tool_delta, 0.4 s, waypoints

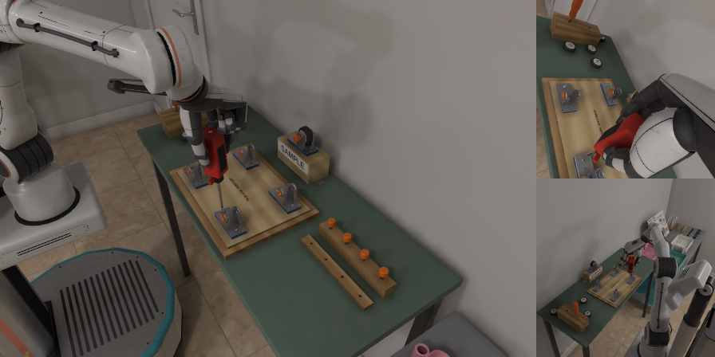R -130 456 671, 5 100 0, 28 -2 96, 35, tips 32 37 177, 33 95 178, 8 91 177, -15 61 80, -31 59 72. Base. Camera 665, -2 62 78, 100 3 0

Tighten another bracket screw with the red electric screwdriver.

R500500493500501501485t496530491i499484496m499488495r500500499l501499500 B500500500
